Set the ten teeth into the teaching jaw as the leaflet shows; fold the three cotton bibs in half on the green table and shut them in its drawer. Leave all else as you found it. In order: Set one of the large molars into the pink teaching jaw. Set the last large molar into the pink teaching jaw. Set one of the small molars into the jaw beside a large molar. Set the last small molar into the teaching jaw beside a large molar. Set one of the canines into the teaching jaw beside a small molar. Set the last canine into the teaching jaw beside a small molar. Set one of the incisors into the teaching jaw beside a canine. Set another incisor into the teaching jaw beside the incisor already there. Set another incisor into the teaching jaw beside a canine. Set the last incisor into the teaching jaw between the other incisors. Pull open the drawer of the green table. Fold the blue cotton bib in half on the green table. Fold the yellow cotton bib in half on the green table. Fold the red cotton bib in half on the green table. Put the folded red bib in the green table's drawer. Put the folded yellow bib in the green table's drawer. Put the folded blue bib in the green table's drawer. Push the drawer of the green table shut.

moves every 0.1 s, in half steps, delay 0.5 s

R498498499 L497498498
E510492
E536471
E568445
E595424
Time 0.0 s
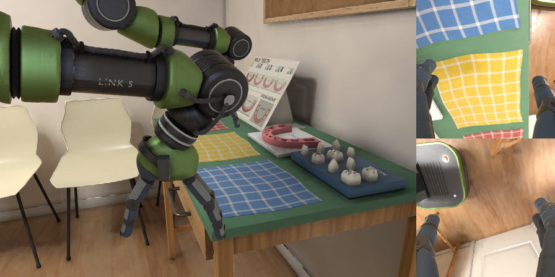C518 R482574363500600500600500498126t500425646i512574647m488574647e427493324 L499563484500600500400500502126t500575645i512426647m488426647e443485443

E603418
E590429
E558453
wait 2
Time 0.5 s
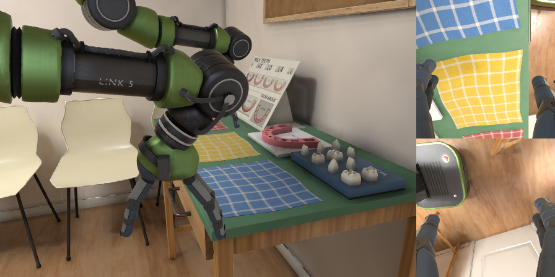C518 R482574363500600500600500498126t500425646i512574647m488574647e427493324 L499563484500600500400500502126t500575645i512426647m488426647e443485443

hold
hold
hold
hold
R502498495503498497500 L499498496499502498500
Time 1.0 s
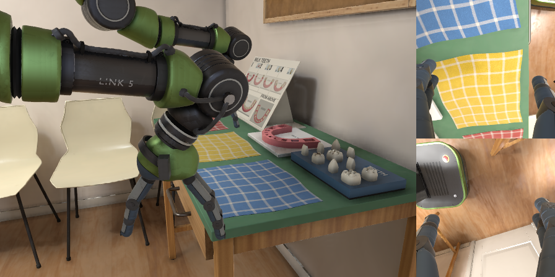C518 R482574363500600500600500498126t500425646i512574647m488574647e427493324 L499563484500600500400500502126t500575645i512426647m488426647e443485443

R509498490506496493500 L498498494499506496500
R518498485511492489500 L498500490495512493500
R522498481515488488500 L497502486495516491500
R530496473519484482500 L496504484494520490500
R535494469522480479500 L493504481493522488500
R536490465523478476500 L495502481493526488500
R537488462520476475500 L492502479491526488500
R533486459518474476500 L492500479493528488500
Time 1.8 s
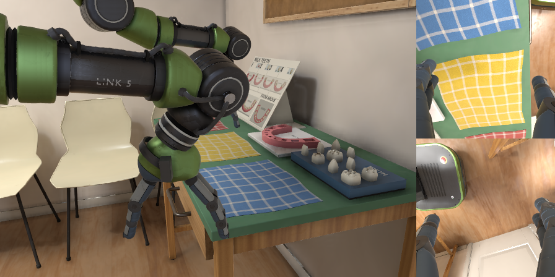C518 R484574362503600503600497500126t500425646i512574647m488574647e426494322 L499564483502600499400502505126t500575645i512426647m488426647e442485442

R530484456518474474500 L490500480493528488500
R525482454515472473500 L488498481493528488500
R522480453513472473500 L488496481494528490500
R518478452510472475500 L486494480494528490500
R516476453508472476500 L486494480496528491500
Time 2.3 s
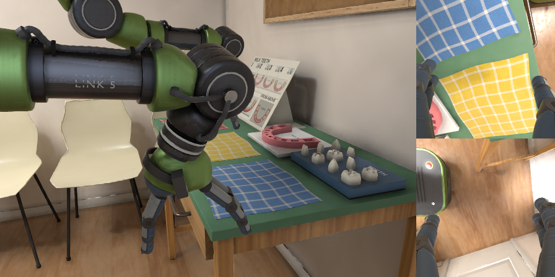C518 R492572356516597520597481513126t500425646i512574647m488574647e421496317 L499565480509599492403511522126t500575645i512426647m488426647e436489439

R511476451506472476500 L484494481496528491500
R509476451504472477500 L482494481496528491500
R503478452502474478500 L482492481498528490500
R500478455500474478500 L480490482498528490500
R495480455499476481500 L480488482499528492500
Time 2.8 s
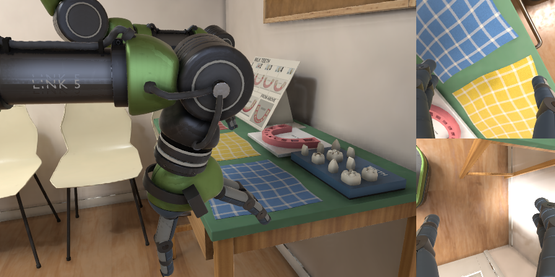C518 R499568346528589536587460530126t500425646i512574647m488574647e415497312 L497564475515598484411521542126t500575645i512426647m488426647e429493435

R495480455499476481500 L478488483500528494500
R493480455497476482500 L478488483500528494500
R490480457496476484500 L479488485500528494500
R488480458494476485500 L477486485502528493500
R486482458492478486500 L477486485502528493500
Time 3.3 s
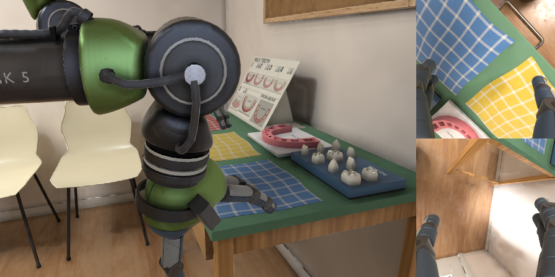C518 R501563336534582546571445545126t500425646i512574647m488574647e409498309 L493563471518596478424528559126t500575645i512426647m488426647e421496431

R486482458492478486500 L475484486502528495500
R483482457493478488500 L473484487502528495500
R481482458491478488500 L473484487502528495500
R481484456489478489500 L472484487505528496500
R479484457489478489500 L472482487505528496500
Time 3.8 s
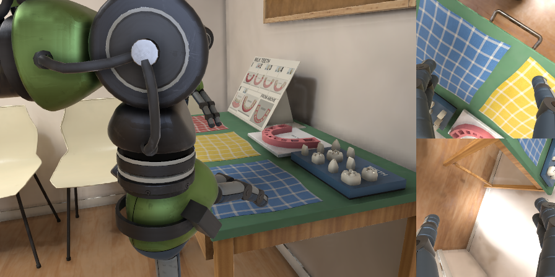C518 R500559327535579551553438558126t500425646i512574647m488574647e403499308 L489561468518595474440531574126t500575645i512426647m488426647e414498427

R476482456487478490500 L472480489505528496500
R473482453487476490500 L472480489505528496500
R470482451486476491500 L470478490506528498500
R469482448484474491500 L469478491507528497500
R466480447482474492500 L469478493507528497500
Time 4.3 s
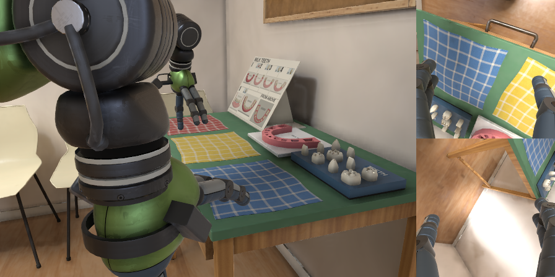C518 R496555317534578552536438570126t500425646i512574647m488574647e397499308 L484557465516595472459532585126t500575645i512426647m488426647e407499423

R461480444480474493500 L469478493507528497500
R459478443478474493500 L469476493508528499500
R455478440477472496500 L467474493510528498500
R453476439475472497500 L467472493511528500500
R447476435474472499500 L466470496511528500500
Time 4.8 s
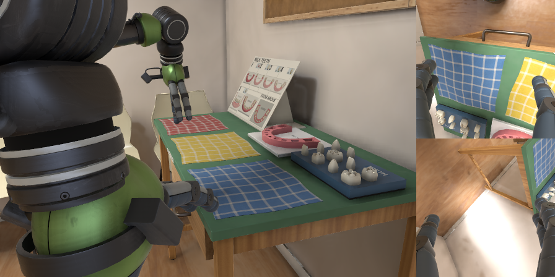C518 R491551307530581550518444581126t500425646i512574647m488574647e392499309 L477553463512596474479528594126t500575645i512426647m488426647e399499418

R444474434472472500500 L466470496511528500500
R442472433469472503500 L467470498513528499500
R440470433470472505500 L467468498513528499500
R438470434469474508500 L466466500513528501500
R436468435469476510500 L466464500513528501500
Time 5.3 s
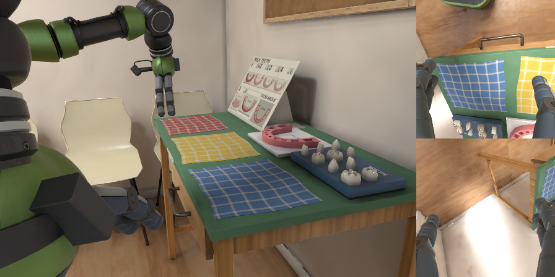C518 R483547295525587543499456590126t500425646i512574647m488574647e385498312 L471548462508597477498523597126t500575645i512426647m488426647e392499414

R435466437468476510500 L466464500516526502500
R436464439470478512500 L468464500516526502500
R440466446473480513500 L472466500513524501500
R448470456476484511500 L475470501511520502500
R459478467482488509500 L482476503509514501500
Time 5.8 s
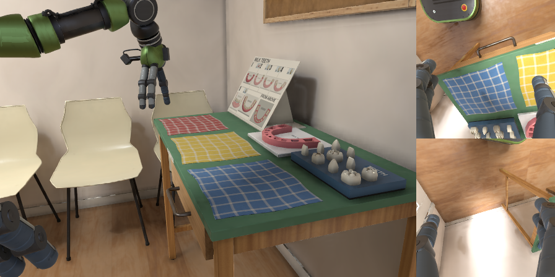C518 R469541279515595526478477595126t500425646i512574647m488574647e379497316 L464541461504599486522513597126t500575645i512426647m488426647e384497409

R471484475486492508500 L486482501507510502500
R483490485 L492490501504506500500
hold
hold
hold
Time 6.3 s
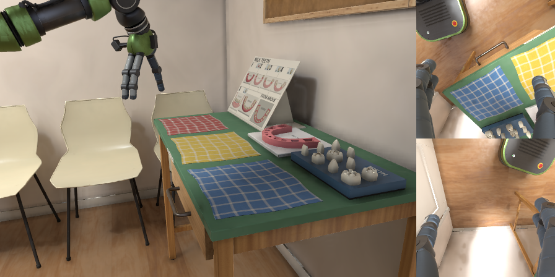C518 R456534266504600508464494593126t500425646i512574647m488574647e375495322 L457534462501600496539504592126t500575645i512426647m488426647e377495405

E499501
E483504
E455511
E420520
E390527
E370532
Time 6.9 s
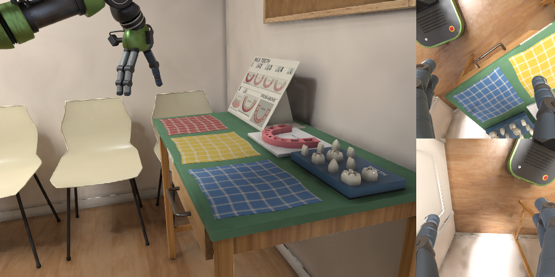C518 R451531262500600500460500592126t500425646i512574647m488574647e374495323 L455531462500600500544500590126t500575645i512426647m488426647e375495404

E364533
E374531
E399525
E435516
hold
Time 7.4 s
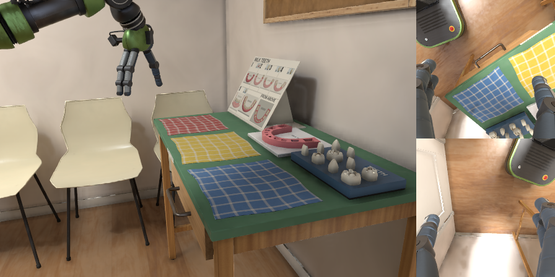C518 R451531262500600500460500592126t500425646i512574647m488574647e373495323 L455531462500600500544500590126t500575645i512426647m488426647e375495404

hold
hold
hold
hold
hold
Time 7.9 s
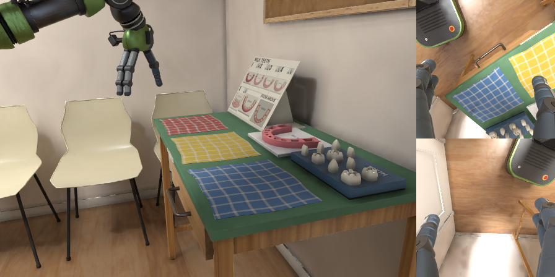C518 R451531262500600500460500592126t500425646i512574647m488574647e374495323 L455531462500600500544500590126t500575645i512426647m488426647e375495404

hold
B500504502
B500512506
B500522511
B500532515
B500541520
B500549524
B500556527
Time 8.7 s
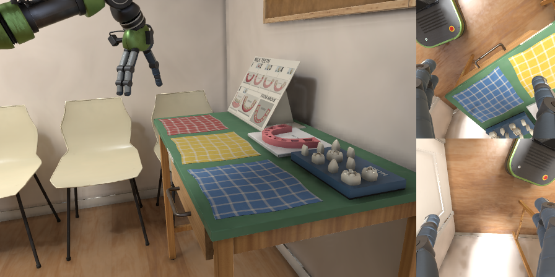C518 R451532262500600500460500592126t500425646i512574647m488574647e374495324 L455531462500600500544500590126t500575645i512426647m488426647e375495405

B500561530
B500564532
B499566532
B499566532
B499565532
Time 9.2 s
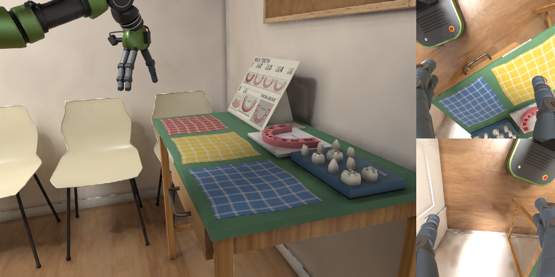C518 R458532285500600500454500589126t500425646i512574647m488574647e376495341 L449531485500600500538500592126t500575645i512426647m488426647e372495422

B500562531
B500558529
B500552526
B500545522
B500537518
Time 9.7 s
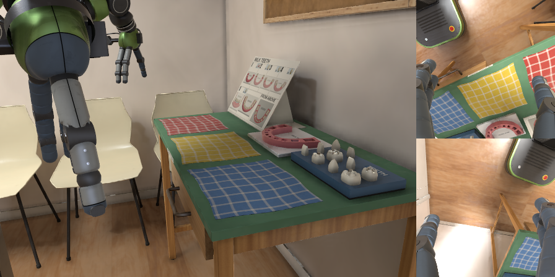C518 R466532328500600500444500583126t500425646i512574647m488574647e378495375 L434531526500600500528500596126t500575645i512426647m488426647e365495455

B500527513
B500517508
hold
hold
hold
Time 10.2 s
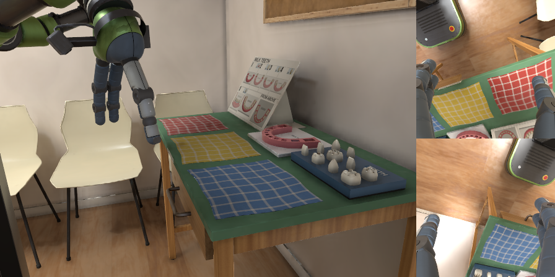C518 R468531367500600500436500577126t500425646i512574647m488574647e377495404 L417531561500600500518500598126t500575645i512426647m488426647e356495482

hold
hold
hold
hold
B505500500
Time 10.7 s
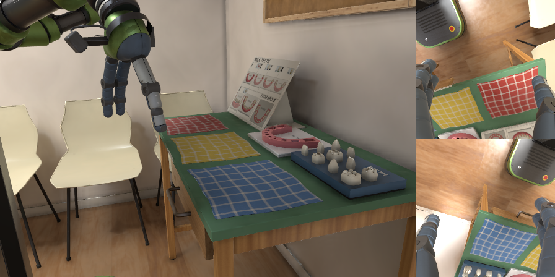C518 R468531377500600500434500575126t500425646i512574647m488574647e376495412 L412531569500600500515500599126t500575645i512426647m488426647e352495489

B514500500
B524499500
B534499500
B543499500
B550500501
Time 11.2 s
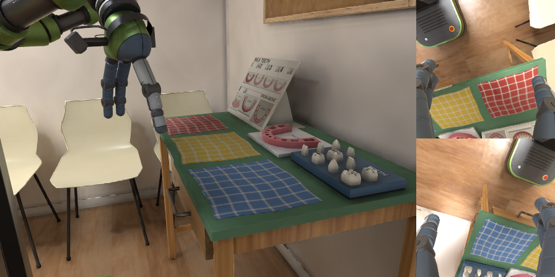C518 R468531377500600500434500575126t500425646i512574647m488574647e376495412 L412531569500600500515500599126t500575645i512426647m488426647e353495489

B555499501
B560499500
B563499500
B563500500
B562499501
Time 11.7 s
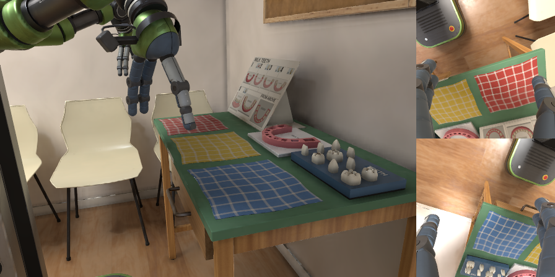C518 R479531379500600500434500575126t500425646i512574647m488574647e389495416 L422531571500600500515500599126t500575645i512426647m488426647e366495493

B560499501
B556499501
B550500500
B543500500
B534500500
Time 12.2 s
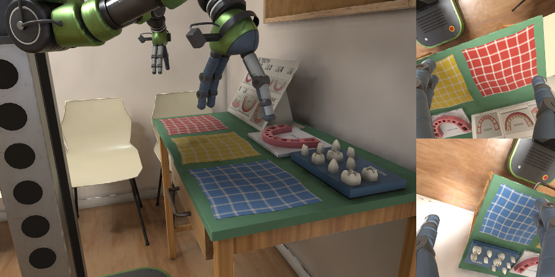C518 R512531389500600500434500575126t500425646i512574647m488574647e420495424 L456531581500600500515500599126t500575645i512426647m488426647e396495501

B525499500
B515499500
hold
hold
hold
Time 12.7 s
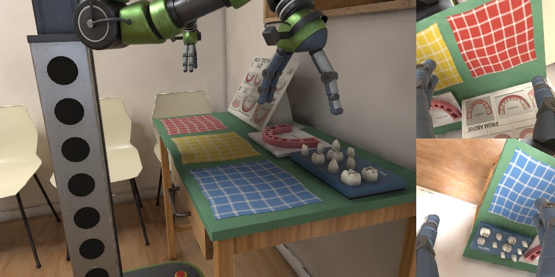C518 R540532397500600500434500575126t500425646i512574647m488574647e447495432 L483531589500600500515500599126t500575645i512426647m488426647e423495509

hold
hold
hold
hold
hold
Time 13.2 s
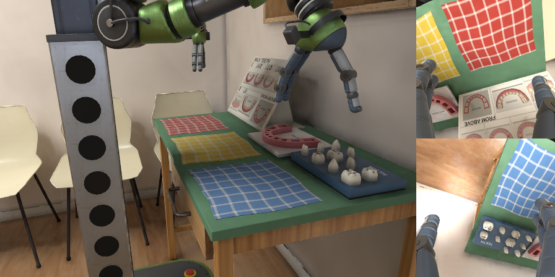C518 R547532399500600500434500575126t500425646i512574647m488574647e453495434 L490531590500600500515500599126t500575645i512426647m488426647e430494510

hold
hold
R498504499 L498504499
R500518500e500518500 L500518500e500518500
R500536500e500536500 L500536500e500536500
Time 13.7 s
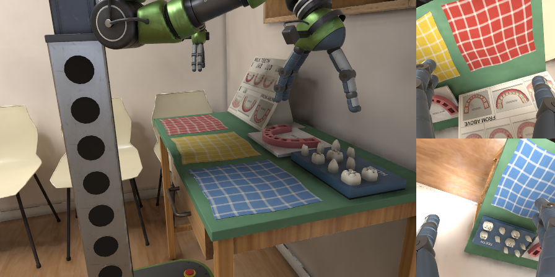C518 R547532399500600500434500575126t500425646i512574647m488574647e454495434 L490531591500600500515500599126t500575645i512426647m488426647e430495511

R500554500e497550501 L500554500e500550500
R498560499e497550501 L500560500e498552499
R498558499e497550501 L498558499e498550499
R497552501e498550499 L498552499e498550499
R500548500e500550500 L497548501e500550500
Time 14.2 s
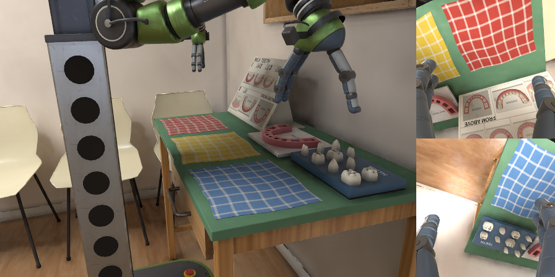C518 R546532399500600500434500575126t500425646i512574647m488574647e454495434 L489532590500600500515500599126t500575645i512426647m488426647e430495511

R500548500e500550500 L499548502e500550500
R500548500e500550500 L500548500e500550500
R498540499e503550499 L500540500e502552501
R498526499e503540499 L498524499e502540501
hold
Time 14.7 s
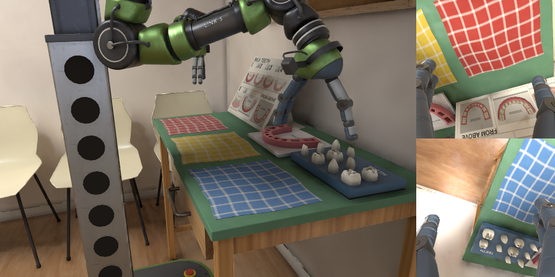C518 R546545399500600500434500575126t500425646i512574647m488574647e453506434 L489545590500600500515500599126t500575645i512426647m488426647e430506511

L498502499
hold
hold
hold
E496501
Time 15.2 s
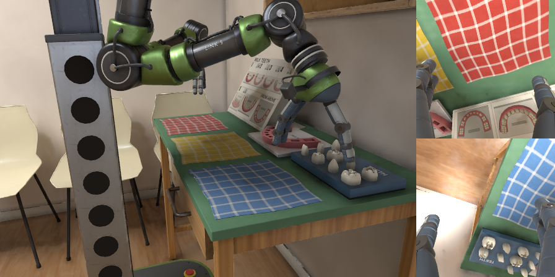C518 R546554399500600500434500575126t500425646i512574647m488574647e453517434 L489554591500600500515500599126t500575645i512426647m488426647e430517511

E476505
E447511
E420516
E410518
E424515
hold
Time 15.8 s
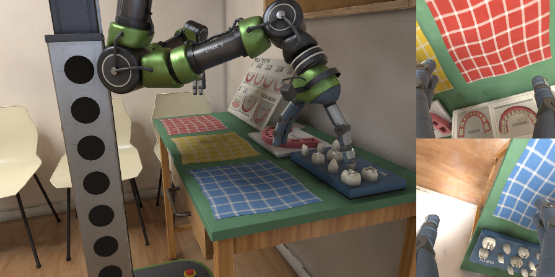C518 R546555399500600500434500575126t500425646i512574647m488574647e454518434 L489554590500600500515500599126t500575645i512426647m488426647e430518511

hold
hold
hold
hold
hold
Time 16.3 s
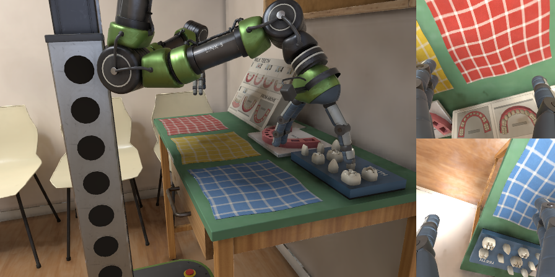C518 R546555399500600500434500575126t500425646i512574647m488574647e454518434 L489554590500600500515500599126t500575645i512426647m488426647e430518511

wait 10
R503500505500502500500t500506500i500494500m500494500
R509502509500504500500t500512500i500488500m500488500
R516502515500506500500i500489500m500489500
R521504519500508500500t500511499i500490499m500490499
R529506525500510500500t500511500i500489500m500489500
R534508529500512500500t500511500i500489500m500489500
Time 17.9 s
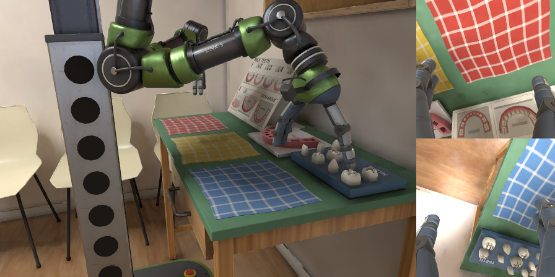C518 R546555399500600500434500575126t500425646i512574647m488574647e454518434 L489554590500600500515500599126t500575645i512426647m488426647e430518511

R538510532500514500500t500512500i500488500m500488500
R538510532500514500500t500511500i500489500m500489500
R538510532500516500500t500511500i500489500m500489500
R538510532500514500500t500502500i500499500m500499500
R538508532500514498500t500510499i500493499m500493499
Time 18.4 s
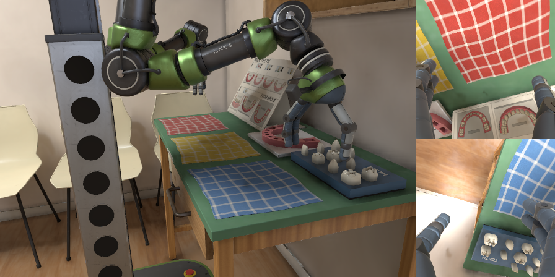C518 R551556403500600500438500579096t500443646i512556647m488556647e456519431 L489554590500600500515500599126t500575645i512426647m488426647e430518511

R538508532500514498500t500505500i500495500m500495500
R536508532500516500500i500495500m500495500
R538508532502514500500t500506500i500495500m500495500
R538510532502514500500t500499500i500499500m500499500
R538510532500514500500t500499500
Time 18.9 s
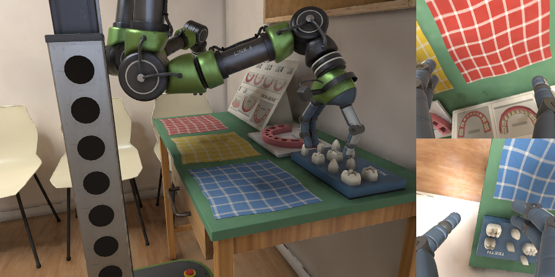C518 R559558410500600500448500585070t500456646i512543647m488543647e465521427 L489554590500600500515500599126t500575645i512426647m488426647e430518511

R537508534500514500500
R535508534500514500500
R536508532500514500500
R536508532500514500500
R532508527500514500500
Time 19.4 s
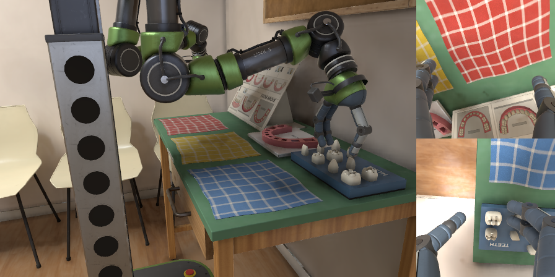C518 R567560416500600500457500590056t500464645i512537646m488537646e475522426 L489554590500600500515500599126t500575645i512426647m488426647e430518511

R527506524500512500500
R520504517500508500500
R514502512500506498500
R507502507
hold
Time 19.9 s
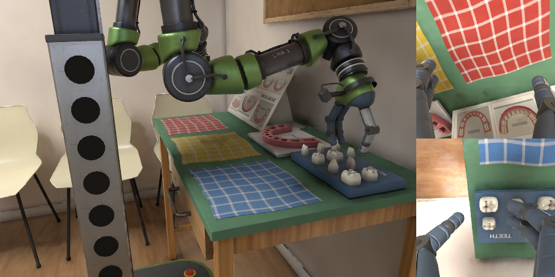C518 R577563424500600500468500595059t500461646i512538647m488538646e486522427 L490554590500600500515500599126t500575645i512426647m488426647e430518511

hold
hold
hold
hold
R498498500
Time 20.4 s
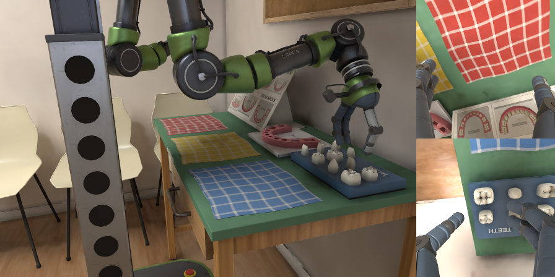C518 R581564428500600500473501596059t500461646i512538646m488538646e492522428 L489554590500600500515500599126t500575645i512426647m488426647e430518511

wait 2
R496504499
R496512499
R496522497
R498530498502500500500
R499540496
R499546496
R497550495
R497550495500500500500
R497546495
